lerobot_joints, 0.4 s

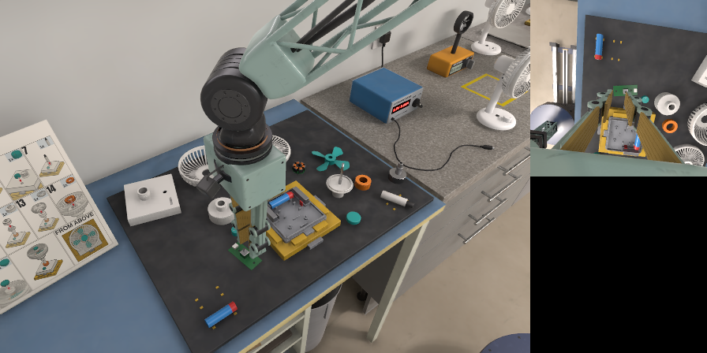R joints 46 44 87 -1 49 134, 626 -626 87, -1 0 -100, 1 -100 0, 32. Torso joints 53. Camera 850 -235 689, -40 -60 -69, -82 57 -2
{"j1.pos": 46.2, "j2.pos": 43.7, "j3.pos": 87.3, "j4.pos": -0.7, "j5.pos": 49.2, "j6.pos": 134.0, "grip.pos": 18, "t1.pos": 52.7}

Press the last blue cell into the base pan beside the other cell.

{"j1.pos": 40.2, "j2.pos": 46.2, "j3.pos": 83.5, "j4.pos": 0.1, "j5.pos": 50.2, "j6.pos": 139.3, "grip.pos": 18, "t1.pos": 52.8}
